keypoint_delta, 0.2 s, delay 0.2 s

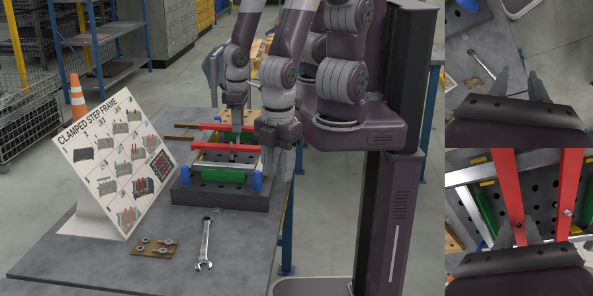R 31 536 1374, 0 100 0, -22 0 -97, 28. L 105 470 924, 0 100 1, 73 0 -68, 41. Base. Camera 643, -1 40 91, 100 3 0

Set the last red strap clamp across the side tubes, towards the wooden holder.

R500507500497501490502501509 L500500500 B500500500
